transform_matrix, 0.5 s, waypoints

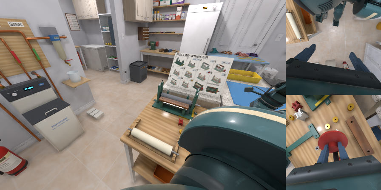R 47 -682 118, 29 12 -95, 5 -99 -11, 29. L 260 124 418, 0 0 -100, 0 100 0, 110. Base. Head -39 34. Camera 98 -55 510, 64 -51 -57, -62 -78 0
right matrix: 0.955 0.046 0.293 0.047 0.011 -0.992 0.122 -0.682 0.297 -0.114 -0.948 0.118; gripper: 0.029
left matrix: -1.000 0.000 -0.001 0.260 0.000 1.000 -0.001 0.124 0.001 -0.001 -1.000 0.418; gripper: 0.110
base: 0.000 0.000 0.000
head: -0.674 0.601

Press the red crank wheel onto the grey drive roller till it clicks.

right matrix: 0.581 0.296 0.758 0.154 0.124 -0.953 0.277 -0.685 0.804 -0.067 -0.590 0.126; gripper: 0.021
left matrix: -1.000 0.000 0.000 0.260 0.000 1.000 -0.001 0.124 0.000 -0.001 -1.000 0.418
